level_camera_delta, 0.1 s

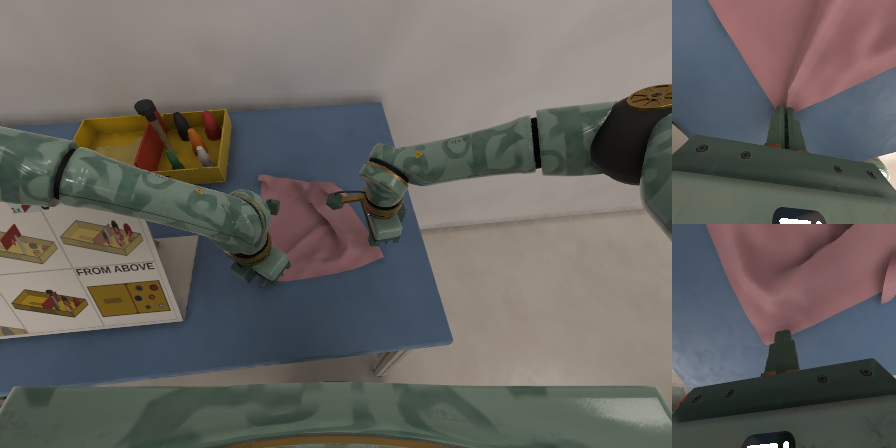R 82 567 325, 0 100 -2, -21 2 98, 0. L -140 575 243, 0 100 1, 85 0 -52, 2. Base. Head 0 57. Camera 593, 0 84 54, 100 0 0

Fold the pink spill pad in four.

R499499498500518500500 L500500500500500500499 B500500500
